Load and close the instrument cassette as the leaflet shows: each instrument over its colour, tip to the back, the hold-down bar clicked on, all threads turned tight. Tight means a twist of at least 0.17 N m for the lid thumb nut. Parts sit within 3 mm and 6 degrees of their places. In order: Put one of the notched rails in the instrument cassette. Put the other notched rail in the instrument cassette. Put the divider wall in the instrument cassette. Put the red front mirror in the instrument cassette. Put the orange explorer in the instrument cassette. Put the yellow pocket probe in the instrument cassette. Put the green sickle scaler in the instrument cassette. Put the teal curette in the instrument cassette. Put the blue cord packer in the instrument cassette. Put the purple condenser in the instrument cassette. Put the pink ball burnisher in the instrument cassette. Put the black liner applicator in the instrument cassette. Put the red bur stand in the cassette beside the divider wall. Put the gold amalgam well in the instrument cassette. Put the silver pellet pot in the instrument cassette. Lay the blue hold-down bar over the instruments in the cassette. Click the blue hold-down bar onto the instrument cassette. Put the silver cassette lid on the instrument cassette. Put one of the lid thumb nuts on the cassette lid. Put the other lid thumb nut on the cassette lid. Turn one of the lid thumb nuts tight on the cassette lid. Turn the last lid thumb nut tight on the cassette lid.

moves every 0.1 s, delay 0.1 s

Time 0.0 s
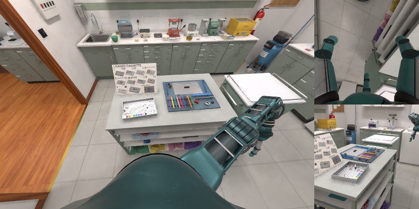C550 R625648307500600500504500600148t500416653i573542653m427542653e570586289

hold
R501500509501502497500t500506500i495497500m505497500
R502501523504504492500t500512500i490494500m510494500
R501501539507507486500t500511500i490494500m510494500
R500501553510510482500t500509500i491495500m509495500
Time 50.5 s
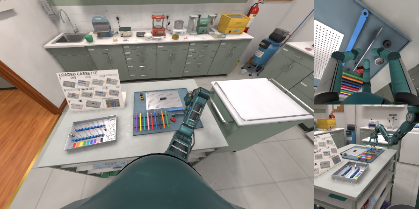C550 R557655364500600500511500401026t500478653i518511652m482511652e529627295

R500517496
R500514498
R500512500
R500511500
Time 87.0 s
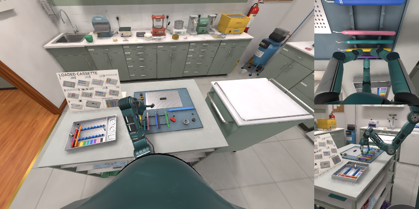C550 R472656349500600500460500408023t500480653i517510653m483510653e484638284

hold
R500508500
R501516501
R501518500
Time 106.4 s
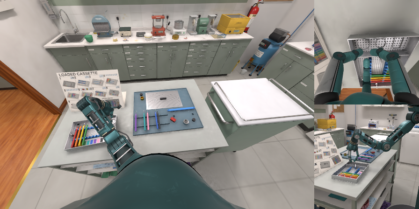C550 R424657349493600497464494407021t500481653i516509652m484509652e462626289

R558501512
R558500509501501498500
R559499505501501497500
R559499501501501497500
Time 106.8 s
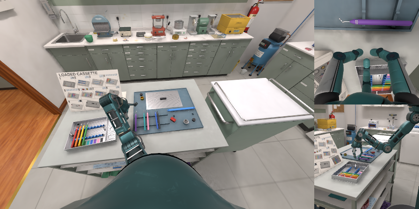C550 R450657353495600498462496407021t500481653i516509652m484509652e475633289

R558499497501501497500
R556498495501501497500
R547498493501501497500
R534499493
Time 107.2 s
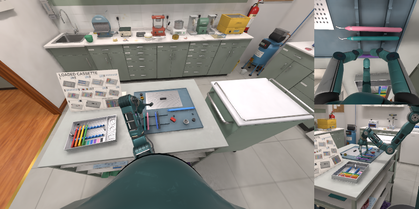C550 R474656351499600500461499408021t500481653i516509652m484509652e486638285

R518499496
R505500499500500499500
hold
hold
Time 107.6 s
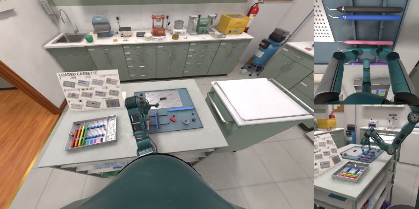C550 R478656350500600500461500408021t500481653i516509652m484509652e488639284

R501508500
R501516500
R501517500
R500514500
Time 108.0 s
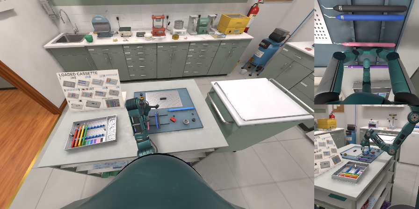C550 R479661350500600500461500408021t500481653i516509652m484509652e489640282

R499512500
R499510500
R499506500
hold
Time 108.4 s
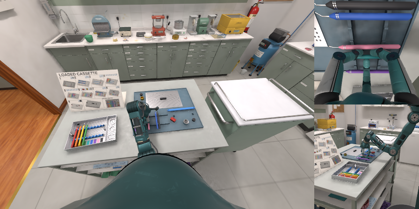C550 R478666350500600500461500408021t500481653i516509652m484509652e489641280

R500500500
hold
Rm503498500
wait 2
Rm503498500
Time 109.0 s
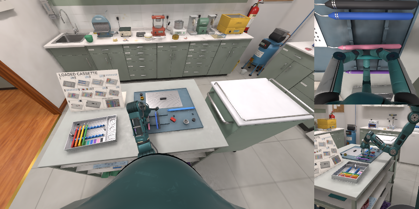C550 R478666350500600500461500408020t500481653i516510652m486508653e489641280

hold
hold
Rm503498500
hold
hold
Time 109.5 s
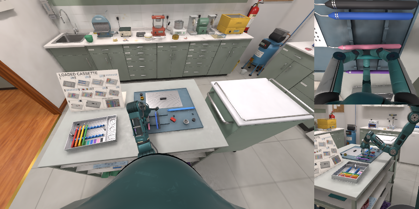C550 R478666350500600500461500408020t500481653i517510652m486508654e489641280

hold
R500486500
R499472500
R491474498500499500500
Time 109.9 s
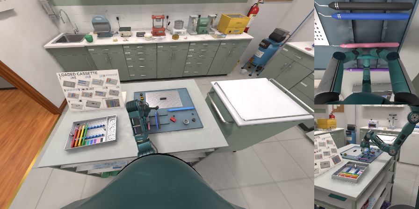C550 R478660350500600500461500408020t500481653i517510653m487508654e488640282

R479484494
R461492490500499501500
R447497486499499502500
R440500484499499502500
